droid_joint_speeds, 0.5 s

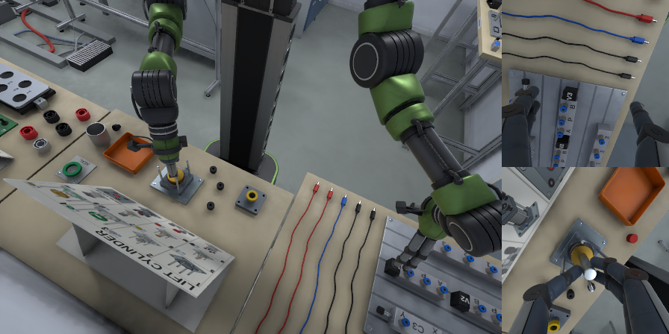R joints -26 5 88 5 -65 170, 476 -19 117, -15 -11 -98, -80 -57 19, 12, tips 0 -13 146, 12 15 146, -12 16 146. L joints 41 32 51 -27 -113 -45, 442 594 140, 0 0 -100, -100 0 0, 126, tips 0 75 145, 12 -74 147, -12 -74 147. Torso joints 845. Base. Camera 807 267 726, -56 -12 -82, -35 93 10

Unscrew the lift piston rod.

[0.05, 0.02, -0.05, 0.52, -0.22, -1.20, 1.00, 0.000, 0.020, -0.012, 0.000, -0.016, -0.007, 0.000, -0.015, -0.007, 0.00, 0.00, 0.00, 0.00, 0.00, 0.00, 0.00, 0.000, 0.000, 0.000, 0.000, 0.000, 0.000, 0.000, 0.000, 0.000, 0.000, 0.000, 0.000, 0.000]
